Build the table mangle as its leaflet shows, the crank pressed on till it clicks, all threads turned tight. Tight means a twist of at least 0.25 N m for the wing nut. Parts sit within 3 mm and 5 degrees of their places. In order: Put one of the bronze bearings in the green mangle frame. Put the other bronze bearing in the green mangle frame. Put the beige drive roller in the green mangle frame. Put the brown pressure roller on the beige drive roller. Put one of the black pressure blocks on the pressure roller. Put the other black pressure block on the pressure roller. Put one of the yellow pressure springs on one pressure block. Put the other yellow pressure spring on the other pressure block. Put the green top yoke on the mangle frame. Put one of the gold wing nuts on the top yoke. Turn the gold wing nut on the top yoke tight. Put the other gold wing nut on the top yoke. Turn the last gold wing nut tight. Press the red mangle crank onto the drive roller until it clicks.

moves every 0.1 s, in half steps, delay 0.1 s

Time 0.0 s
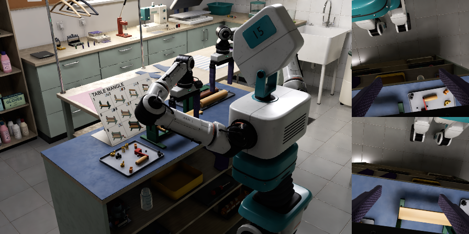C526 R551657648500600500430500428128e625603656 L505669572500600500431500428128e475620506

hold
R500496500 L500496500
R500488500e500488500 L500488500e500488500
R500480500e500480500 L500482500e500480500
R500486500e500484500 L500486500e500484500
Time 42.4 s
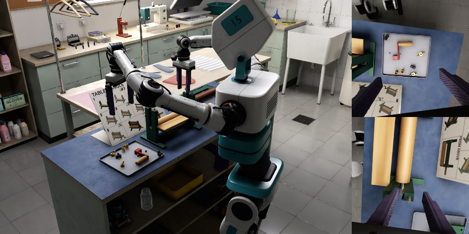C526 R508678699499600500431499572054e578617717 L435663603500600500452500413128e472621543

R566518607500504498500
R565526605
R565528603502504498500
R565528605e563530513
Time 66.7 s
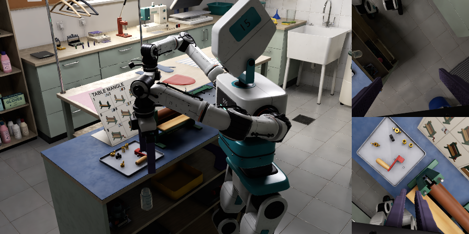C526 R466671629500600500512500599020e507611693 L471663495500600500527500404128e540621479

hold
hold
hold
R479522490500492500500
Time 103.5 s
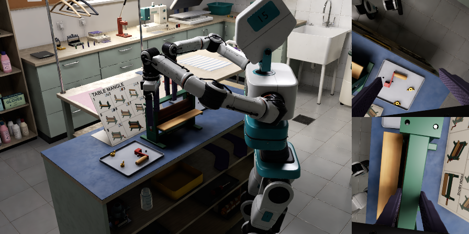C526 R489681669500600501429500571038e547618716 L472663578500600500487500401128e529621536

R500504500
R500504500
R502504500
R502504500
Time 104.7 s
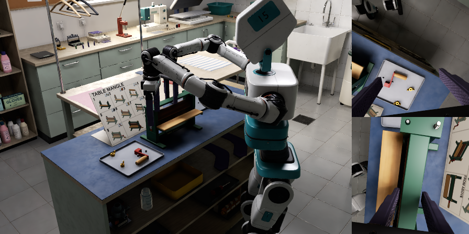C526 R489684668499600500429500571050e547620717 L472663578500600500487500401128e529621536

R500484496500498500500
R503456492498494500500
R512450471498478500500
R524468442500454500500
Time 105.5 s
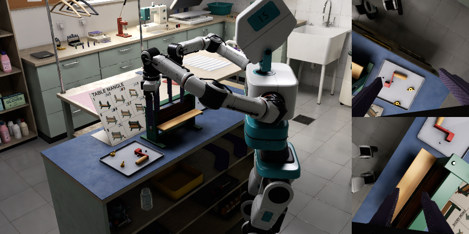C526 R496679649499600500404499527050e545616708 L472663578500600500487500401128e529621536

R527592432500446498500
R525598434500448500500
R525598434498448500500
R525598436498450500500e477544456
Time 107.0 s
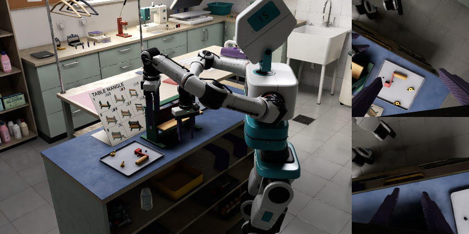C526 R507715623500600500410500457050e534634691 L472663578500600500487500401128e529621536

hold
hold
B500500503
B500500510
B500500521
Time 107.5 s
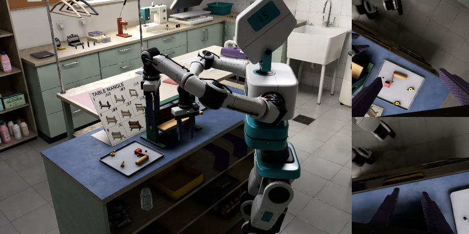C526 R506715623500600500410500457050e534634691 L472663578500600500487500401128e529621535

L500500498 B500500531
R500500498 L500500496 B500500541
B500500549
L502500498 B500500557
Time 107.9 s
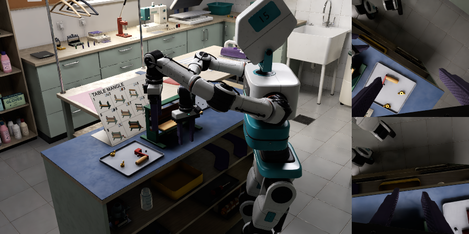C526 R507715613500600500414500449050e529634684 L477663565500600500496500400128e538621528

B500500564
R500500498 B500500570
L500500498 B500500574
B500500577
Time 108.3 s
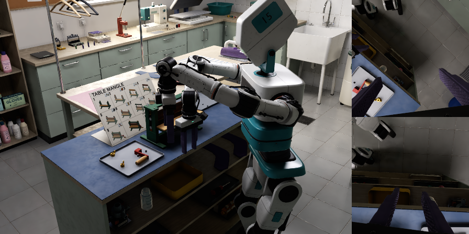C526 R511715593500600500425500434050e519634666 L491663540500600500515500401128e557621515

B500500579
B500500580
B500500579
B500500577
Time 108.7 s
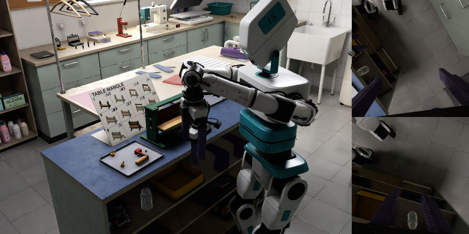C526 R521715569499600500443500418050e511635642 L514663513500600500538500408128e585621505

B500500573
B500500568
B500500561
B500500554
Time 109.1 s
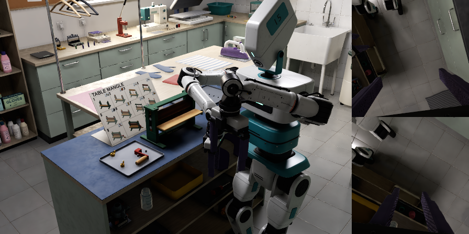C526 R536715550499600500463500407050e510635619 L541663493500600500558500418128e612621501

B500500547
L498500502 B500500538
B500500528
R498500502 B500500517
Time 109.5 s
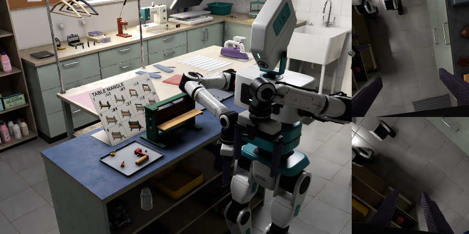C526 R547715539499600500477500403050e512634604 L561663484499600500569500428128e630621502

R498500502500500498500 L496500502 B500500508
R498500502 B503500501
B510500499
L500500498 B519500500
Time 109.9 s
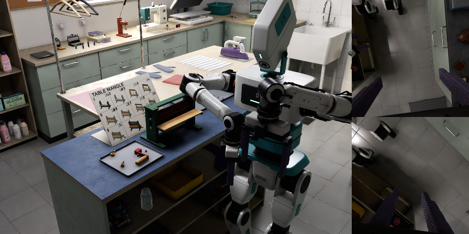C526 R550715537500600500480500402050e512635600 L565663483500600500571500430128e633621503

B527500501
B534500500
B540500500
B546500500
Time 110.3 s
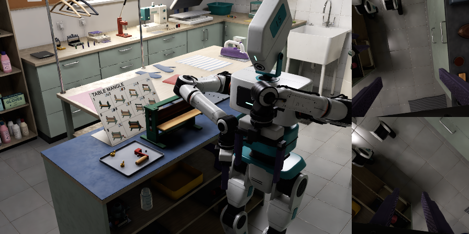C526 R542715529500600500480500402050e504635593 L557663475500600500571500430128e625621495

B552500500
B558500500
B562500500
B565500500
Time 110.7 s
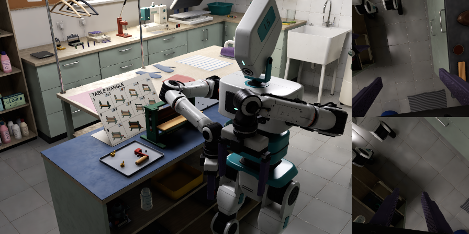C526 R526715513500600500480500402050e488635577 L542663459500600500571500430128e609621479

B568500501
B570500501
B571500500
B570500500
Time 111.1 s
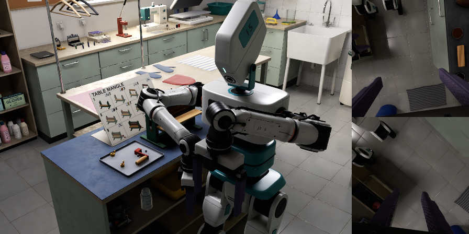C526 R505715492500600500480500402050e467635556 L521663438500600500572500430128e589621458

B569500500
B568500500
B566500500
B562500500
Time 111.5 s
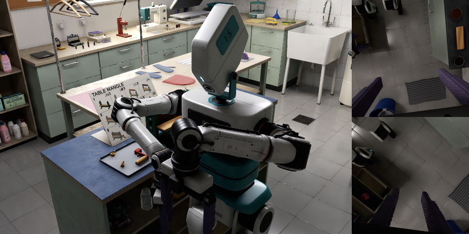C526 R484715471500600500480500402050e446635534 L499663416500600500571500430128e567621436

B557500500
B552500500
B547500500
B541500500
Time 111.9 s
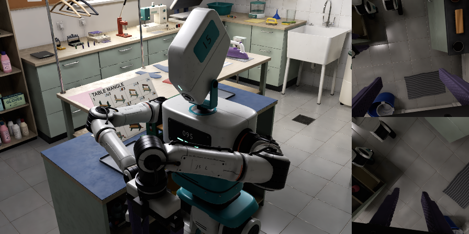C526 R466715452500600500480500402050e428635516 L481663398500600500571500430128e549621418

B534500500
B526500500
B519500500
B511500500
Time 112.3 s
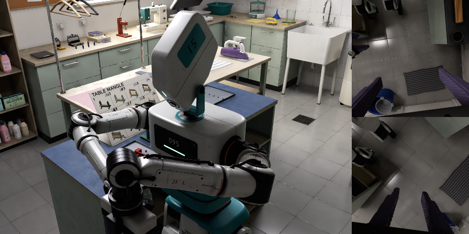C526 R455715441500600500480500402050e417635505 L470663387500600500571500430128e538621407

hold
B500500496
B500500489
B500500482
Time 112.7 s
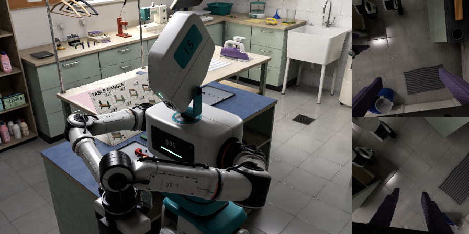C526 R453715440500600500479500402050e415635503 L468663385500600500571500430128e536621405

B500500475
L498500502 B501500469
R500500502 B501500463
B500500457
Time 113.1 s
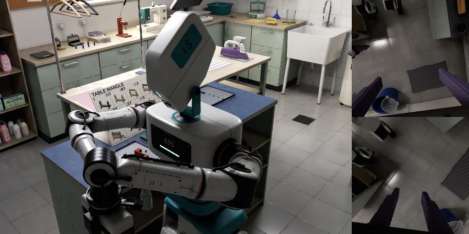C526 R447715445500600500472500404050e414635511 L458663389500600500566500425128e527621404

B500500451
B500500445
R498500500 L498500500 B500500440
B500500436
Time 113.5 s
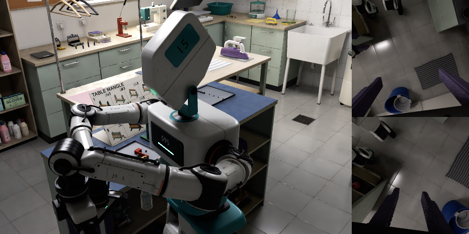C526 R436715456500600500459500409050e413635526 L439663399500600500554500416128e509621404

B500500432
L500500502 B500500428
R500500502 B500500425
B500500422
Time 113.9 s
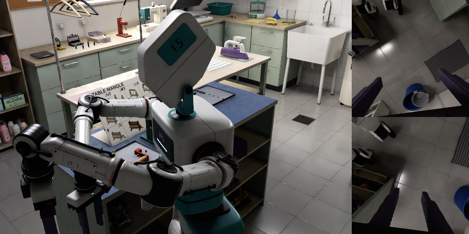C526 R423715474500600500441500419050e415635548 L414663418500600500536500407128e484621409

B500500419
B500500418
B500500417
B500500416
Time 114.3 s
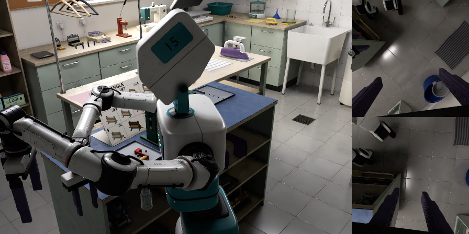C526 R413715499500600500423500436050e423635572 L391663447500600500512500401128e457621420

B500500416
B500500416
B500500417
B500500419
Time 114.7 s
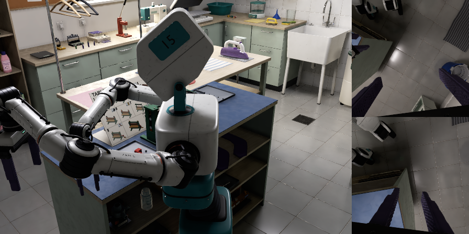C526 R409715526500600500409500458050e438635595 L375663481500600500487500401128e432621439

B500500422
B500500424
B500500427
B500500431
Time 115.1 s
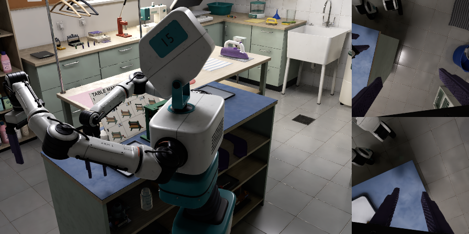C526 R413715552500600500402500481050e457635612 L368663517500600500463500407128e413621462

B500500435
B500500439
B500500445
R500500498 B500500450
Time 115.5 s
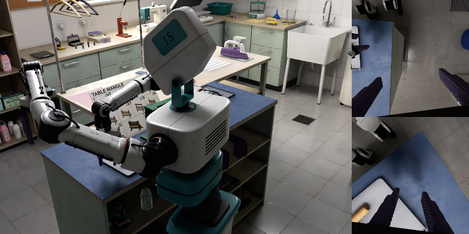C526 R420715573500600500400500501050e475635622 L370663547500600500445500416128e403621484

B500500456
L500500498 B500500461
B500500468
B500500474
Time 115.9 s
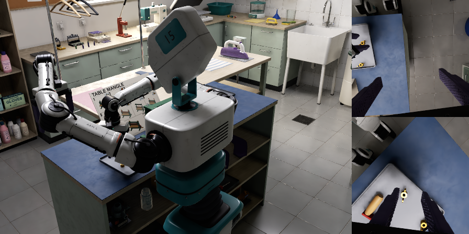C526 R427715585500600500401500514050e489635627 L374663567500600500434500425128e398621500

L498500498 B500500481
B500500488
R498500498 L498500498 B500500495
hold
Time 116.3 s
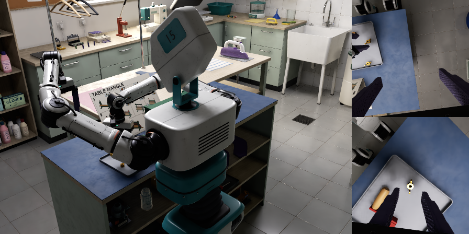C526 R431715591500600500402500520050e495635628 L377663575500600500430500429128e397621507

hold
hold
hold
R500508498500500500478
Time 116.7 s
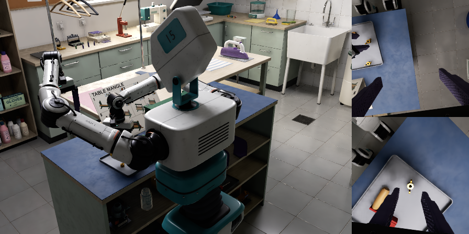C526 R431715591500600500402500521050e495635628 L377663575500600500430500429128e397621507

R500518494
R500524494
R498528498
R500532500
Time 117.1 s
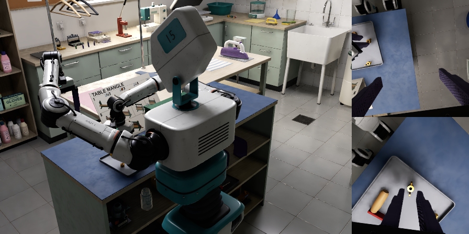C526 R431719590500600500402500521028e494636628 L377663575500600500430500429128e397621507

R500534500
R500534498
R500532498
R500528500
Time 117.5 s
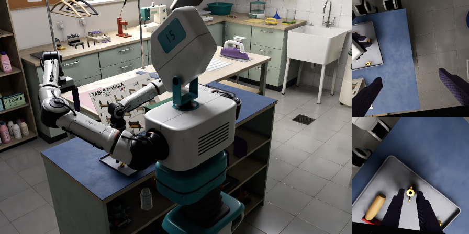C526 R431727589500600500402500521028e493640628 L377663575500600500430500429128e397621507

R500522502
R500512500
hold
R500500500
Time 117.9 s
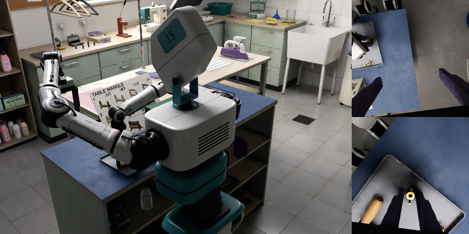C526 R431731590500600500402500521028e493643628 L377663575500600500430500429128e397621507

hold
R500500500500500500472
hold
hold
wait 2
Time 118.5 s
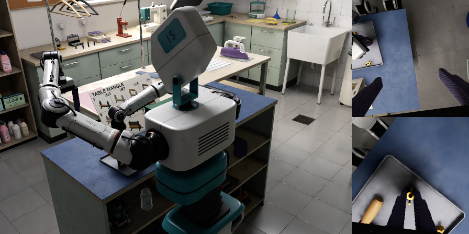C526 R431731590500600500402500521016e493643628 L377663575500600500430500429128e397621507

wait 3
R500464502
R503426508
R514408529500498500500
R524408550500494500500
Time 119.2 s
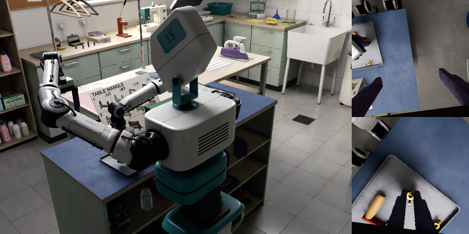C526 R431723590500600500402500521016e494639628 L377663575500600500430500429128e397621507

R533410569500492500500
R538412579500492498500
R538412581500492498500
R538414583500492498500e558462524
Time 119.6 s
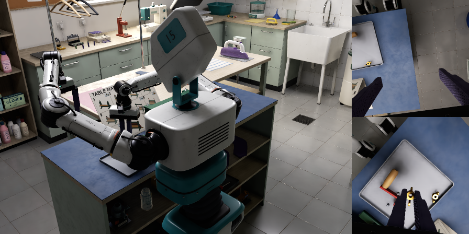C526 R438703604499600500401499515016e506630637 L377663575500600500430500429128e397621507

R540414583500492498500
R540412583500492498500
R538414581500492498500
R538418583502492500500
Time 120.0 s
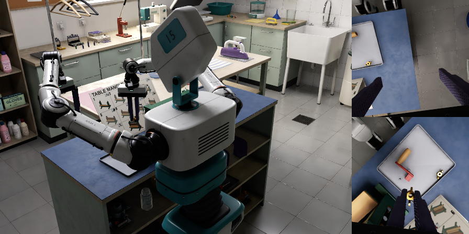C526 R447684622500600499400500509016e519623642 L377663575500600500430500429128e397621507

R542434589502490500500
R543456593500490498500
R536478579500492498500
R526492556
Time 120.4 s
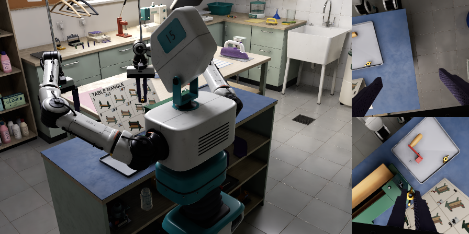C526 R456669641500600499400500502016e529620644 L377663575500600500430500429128e397621507

R514500529502498500500
hold
hold
hold
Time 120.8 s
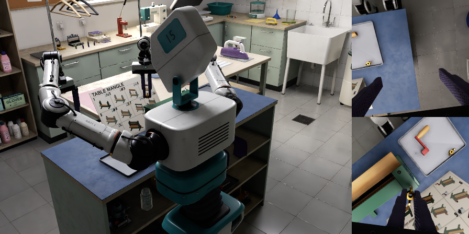C526 R460668649500600500400500500016e532621646 L377663575500600500430500429128e397621507

hold
R500506498
R500514496e502498500
R500522496
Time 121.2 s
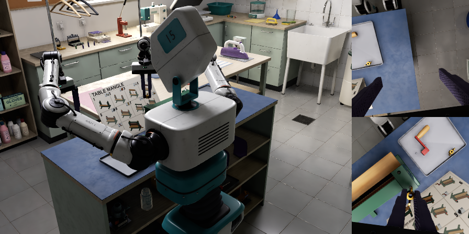C526 R459669649500600500400500500016e532621646 L377663575500600500430500429128e397621507

R498524496500500500500
R500520498
R500514500
R500512502
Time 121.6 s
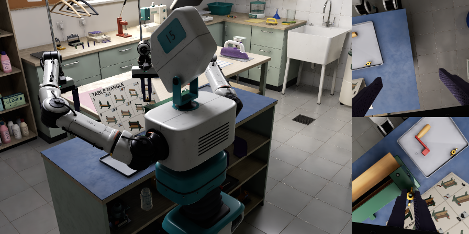C526 R459674648500600500400500500016e533622647 L377663575500600500430500429128e397621507

R500514502
R500514500
R500514500
hold
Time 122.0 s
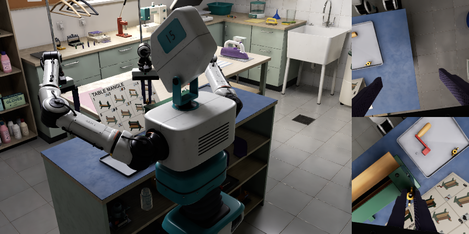C526 R459677648500600500400500500016e533624647 L377663575500600500430500429128e397621507

hold
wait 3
R500500498500500500530
hold
hold
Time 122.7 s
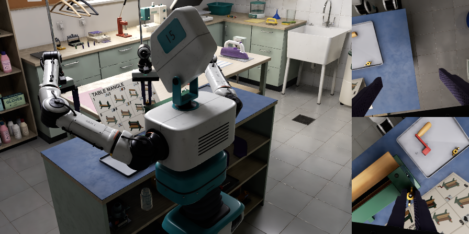C526 R459678648500600500400500500016e533624647 L377663575500600500430500429128e397621507

hold
hold
hold
R507500513
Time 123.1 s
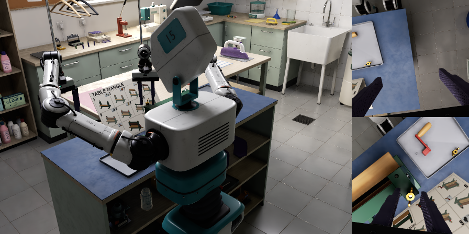C526 R459678648500600500400500500046e533624647 L377663575500600500430500429128e397621507

R520500532
R529500536
R534500529
R535500513
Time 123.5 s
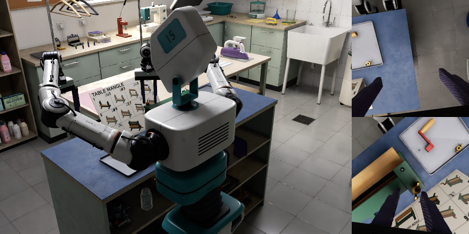C526 R463678653500600500400500500046e537625649 L377663575500600500430500429128e397621507

R536498497
R536500481
R527500464
R513500455
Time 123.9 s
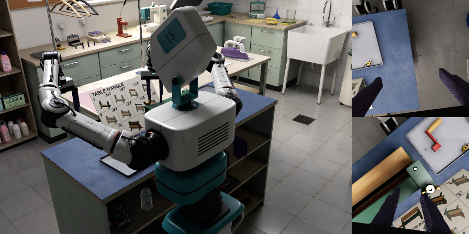C526 R470678653499600500400499500046e544626650 L377663575500600500430500429128e397621507

R496498452e494484494
R481498455e480486493
R470498468
R465500485
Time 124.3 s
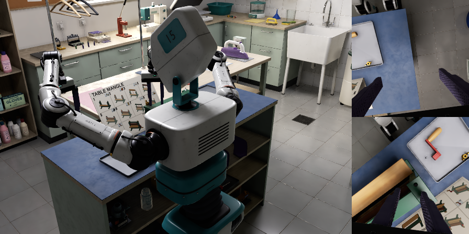C526 R470678644500600501400500500045e544624649 L377663575500600500430500429128e397621507

R462500503
R464500519
R473500536
R489502547
